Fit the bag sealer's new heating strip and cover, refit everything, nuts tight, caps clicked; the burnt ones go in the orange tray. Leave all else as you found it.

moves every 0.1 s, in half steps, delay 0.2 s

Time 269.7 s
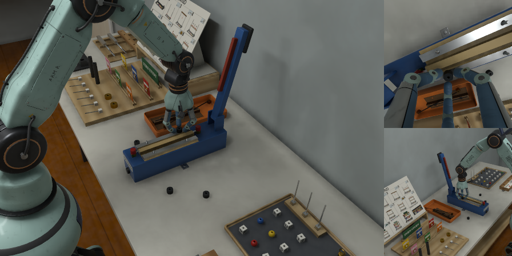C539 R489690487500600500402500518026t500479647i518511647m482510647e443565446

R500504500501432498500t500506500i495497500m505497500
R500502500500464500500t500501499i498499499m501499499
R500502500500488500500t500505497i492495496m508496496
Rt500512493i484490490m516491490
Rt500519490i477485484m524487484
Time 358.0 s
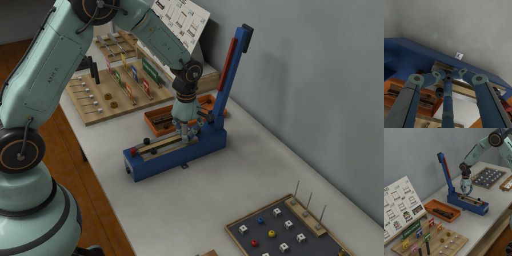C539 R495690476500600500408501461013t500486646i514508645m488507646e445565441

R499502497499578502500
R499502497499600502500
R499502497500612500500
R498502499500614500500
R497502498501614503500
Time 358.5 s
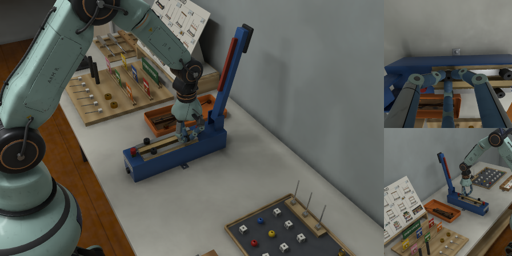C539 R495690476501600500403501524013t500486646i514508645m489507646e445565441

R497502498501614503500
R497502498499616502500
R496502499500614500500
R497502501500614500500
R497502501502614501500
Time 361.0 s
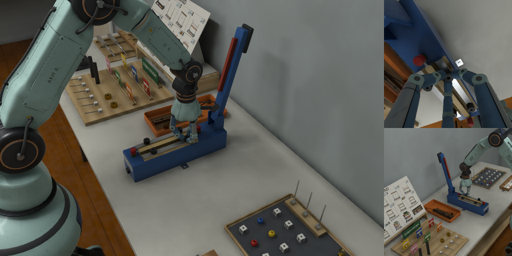C539 R495691476500600500439500421013t500486646i514508645m488507646e445565441

Rt500497500i503501500m497501500
Rt500496500i503501500m497502500
Ri502501500
Ri500501500m499501500
Ri499500500
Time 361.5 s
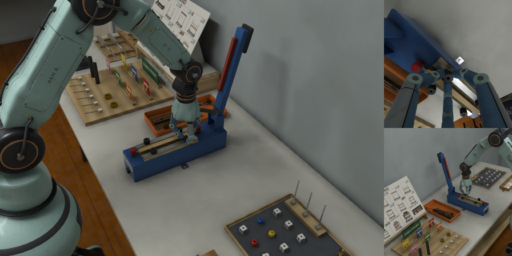C539 R495691476500600500431500428020t500482646i516509645m485508646e445565441

R500498500500496500500
R500496500500476500500
R500494500500450500500t500499500i501500500m498501500
R500494500500420500500t500498500
R500498500498396499500i502501501
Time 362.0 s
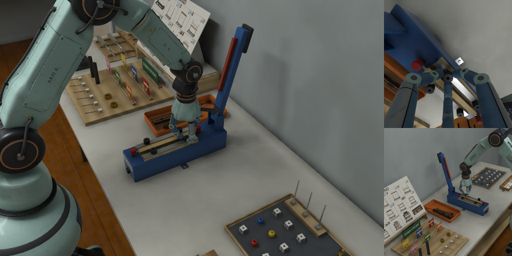C539 R495690476500600500445500416021t500481646i516509645m484509646e445564441

R500500500498386499500m498501501
R500500500500384500500t500499501
R500500500500384500500
R500500500500384500500
R500500500500384500500
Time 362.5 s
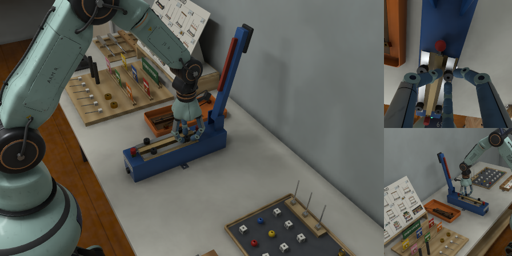C539 R495690476500600500543500410026t500479647i518510646m482510647e445564441

R500500500500382500500
R500500500500384500500
R500500500500384500500
R500500500500384500500
R500500500500384500500
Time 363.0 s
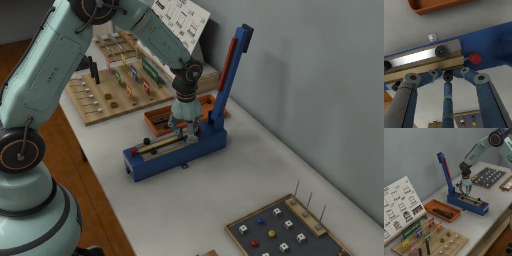C539 R495690476500600500600500496026t500479647i518510646m482510647e445564441

R500500500500384500500
R500500500500384500500
R500500500498382499500
R500500500498384499500
R500500500500384500500
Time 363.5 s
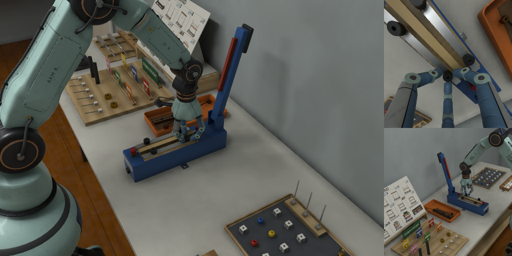C539 R495690476500600500550500587026t500479647i518510646m482510647e445564441

R500500500500384500500
R500500500500384500500
R500500500500388500500t500506500i496498501m505497500
R500502500500408500500
R500504500500434500500t500506500i496498500
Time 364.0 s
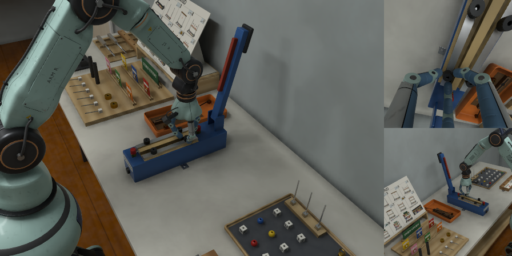C539 R495690476500600500448500585024t500480647i517510647m482510647e445564441

R500504500500464500500t500502499i498499499m501499499
Rt500508496i490494495m510495495
Rt500515492i482489489m519490489
Ri484490490m518491490
R500500500500504500500t500513493m516492490
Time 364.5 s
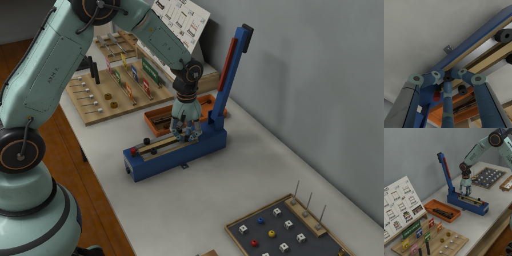C539 R495690476500600500424500565014t500485646i513507646m487507646e445565441

R500500500500524500500m516492491
R500500500500550500500
R500500500500580500500
R500500500500602500500
R498500499500612500500t500513493i483491489m517492490
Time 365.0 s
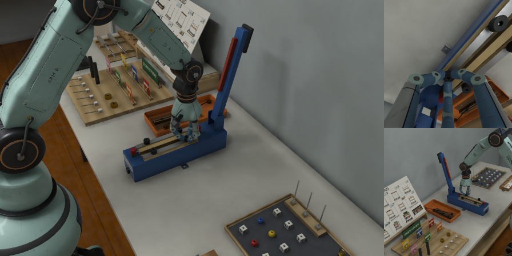C539 R495691476500600500451500587013t500485646i513507646m487507646e445565441

R498500499500616500500t500515492i481490488m519490488
R499500502500618500500t500517491i479488486m521489486
R499500502500616500500t500518490i478487485m522488485
R499500502500618500500
R499500502502618501500
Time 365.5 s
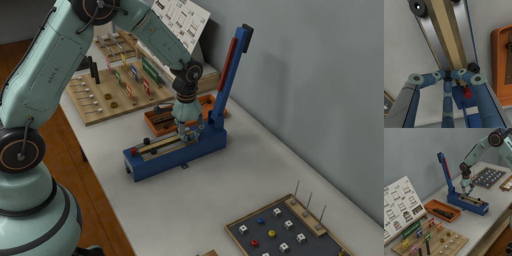C539 R495691476501600500553500585013t500485646i513507646m487507646e445565441

R499500502502616501500
R500500500500616500500
R499500502500616500500
R499500502500618500500
R500498500500616500500
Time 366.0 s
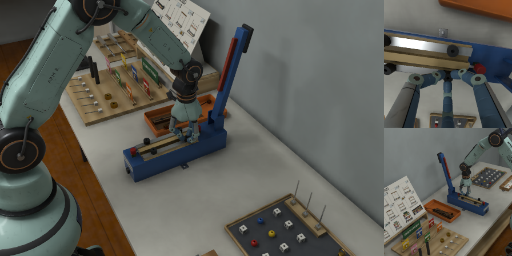C539 R495691476500600500600500492013t500486646i512507646m487507646e445565441

R500500500500616500500
R500500500500618500500
R500498500502616501500t500517491m522490486
R502500501500616500500
R500500500500616500500
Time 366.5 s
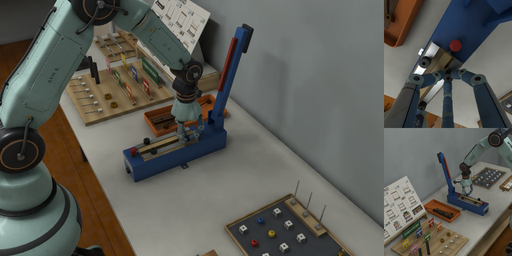C539 R495691476500600500540500408013t500486646i513507646m488507645e445565441

R500500500500616500500
R500500500500614500500
R500500500500594500500
R500500500500566500500t500513493i483490489m517491490
R500500500500536500500t500505498i494496497m506497497
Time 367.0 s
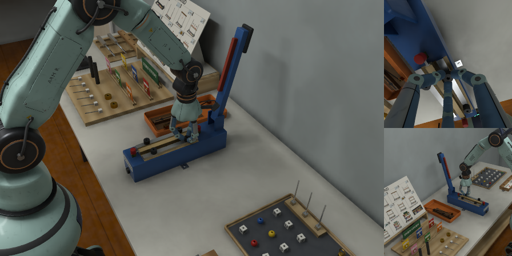C539 R495691476500600500443500418013t500486646i513507646m488507645e445565441

Rt500499500i501500500m499501500
Rt500497500i502501500m497502500
Rt500496500i503502500m497502500
hold
hold
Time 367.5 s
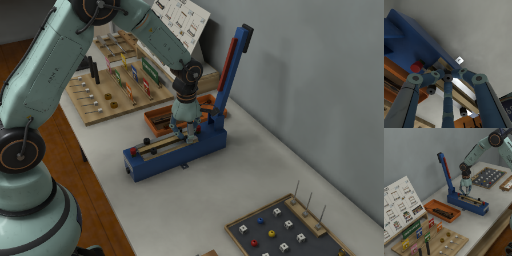C539 R495691476500600500431500428019t500482646i515508646m485509646e445565441

Rt500499500i501501500m498501500
R500498500500496500500t500499500i501501500
R500496500500476500500t500499500
R500494500500450500500
R500496500500420500500t500499500m499500500
R500498500500396500500m499500500
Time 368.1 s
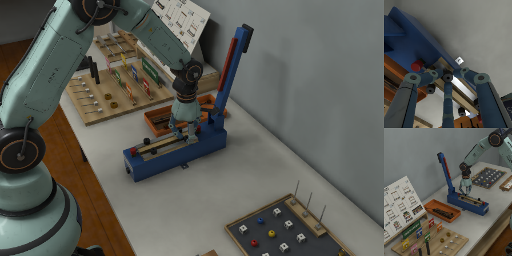C539 R495690476500600500440500420024t500480646i518510646m483510646e445564441

R500500500500386500500m499500500
R500500500501384498500m500500501
R500500500501384498500m500500501
R500500500500384500500
R500500500500384500500
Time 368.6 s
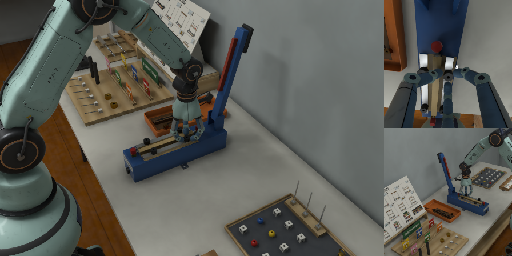C539 R495690476500600500534500406026t500479646i518510646m482510646e445564441

R500500500500384500500
R500500500500382500500
R500500500500382500500
R500500500500384500500
R500500500498384499500
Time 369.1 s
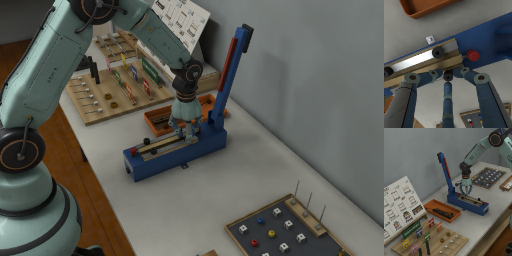C539 R495690476500600500599500486025t500479646i518510646m482510647e445564441

R500500500498386499500
R500500500500384500500
R500500500500384500500
R500500500500384500500
R500500500500384500500
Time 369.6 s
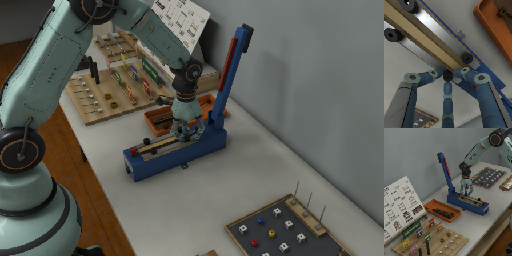C539 R495690476500600500559500581025t500479646i518510646m482510647e445564441

R500500500500384500500
R500502500500384500500
R500502500500386500500t500504501i496498501m505497500
R502504501500406500500
R500504500498434499500t500505500i496498500m505497500
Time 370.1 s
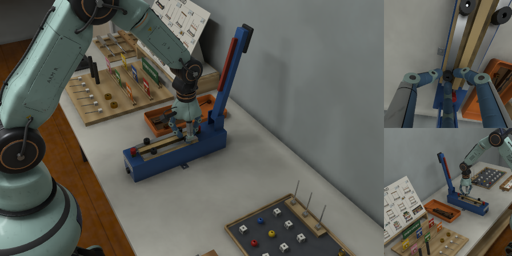C539 R495690476500600500457500590025t500479646i518510646m482510647e445564441

R500502500498464499500t500506500i495497500m504498500
R500500500500488500500t500505497i493496496m507497496
Rt500510495i487492492m513493492
Rt500513493i483490489m518491489
R500500500500504500500
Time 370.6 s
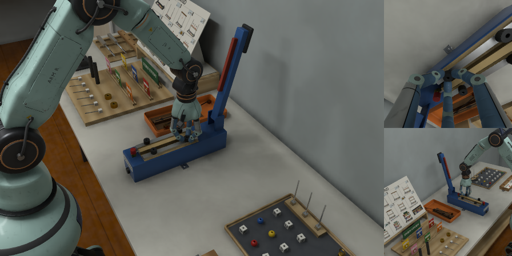C539 R495690476500600500424500565015t500484647i513508647m486507647e445565441

R500500500500524500500
R500500500500550500500
R498500499500580500500m516492490
R498500499500604500500
R498500499500614500500t500513493i483490489m517492489
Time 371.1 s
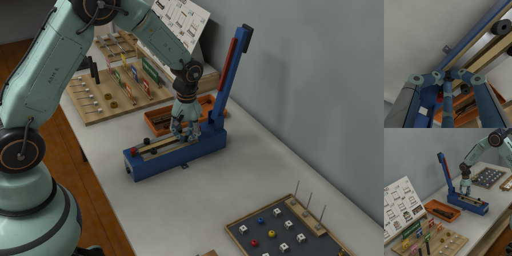C539 R495691476500600500443500582014t500485646i513507646m487507646e445565441

R498500499500616500500t500515492i481489487m520490488
R498500499502616501500t500517491i479488486m522489486
R500500500502616501500i478487485m523489485
R499500502500614500500t500517491
R499500502500616500500
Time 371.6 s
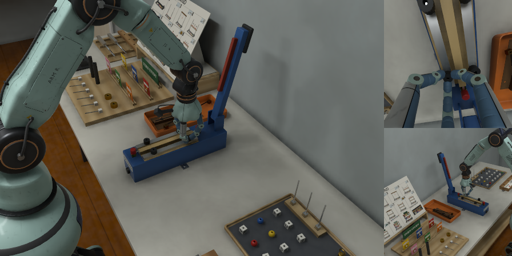C539 R495691476500600500544500590013t500485646i513507646m487507646e446565441

R499500502500616500500
R499498502500618500500
R499500502500618500500
R499500502502618501500
R499498502502616501500
